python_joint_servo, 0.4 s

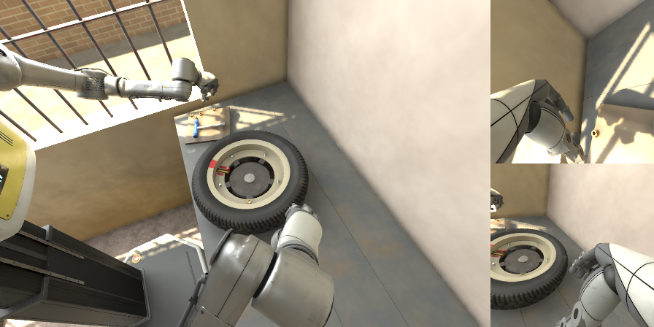R joints 16 39 -2 116 66 -85 8, 567 -287 256, -17 30 -94, 87 50 0, 80, tips 11 2 134, 25 99 135, 7 99 135, -11 100 131. L joints 18 42 -33 94 6 -82 61, 610 444 103, -13 21 -97, -87 -50 1, 11, tips 17 -32 122, 18 -70 124, 7 -47 80, -11 -44 71. Torso joints 887. Base. Camera 481 -449 768, 15 58 -80, 91 -40 -12
right.servo_j([0.281, 0.683, -0.042, 2.028, 1.154, -1.482, 0.140])
right.gripper.move(0.080)
right.move_thumb(0.011, 0.002, 0.134)
right.move_index(0.025, 0.099, 0.135)
right.move_middle(0.007, 0.099, 0.135)
right.move_ring(-0.011, 0.100, 0.131)
left.servo_j([0.316, 0.735, -0.572, 1.648, 0.111, -1.423, 1.069])
left.gripper.move(0.011)
left.move_thumb(0.017, -0.032, 0.122)
left.move_index(0.018, -0.070, 0.124)
left.move_middle(0.007, -0.047, 0.080)
left.move_ring(-0.011, -0.044, 0.071)
torso.move(0.887)
base.move(0.000, 0.000, 0.000)

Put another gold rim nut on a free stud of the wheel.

right.move_thumb(0.011, 0.003, 0.134)
left.servo_j([0.303, 0.700, -0.581, 1.513, 0.065, -1.326, 1.112])
left.move_ring(-0.011, -0.043, 0.071)
